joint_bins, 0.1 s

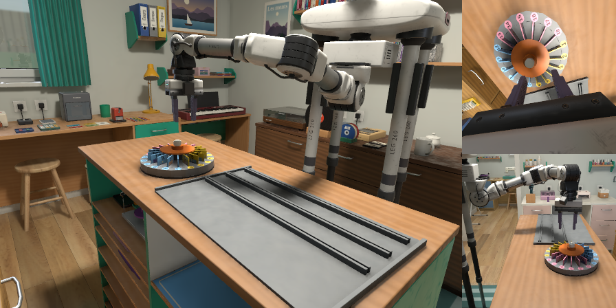R joints -3 108 87 88 72 93 24, 640 -376 168, 0 0 -100, -94 34 0, 50. Torso joints 625. Base. Camera 1288 346 336, -74 -60 -29, -63 77 2

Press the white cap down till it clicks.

126 129 126 130 126 129 127 116 128 128 128 128
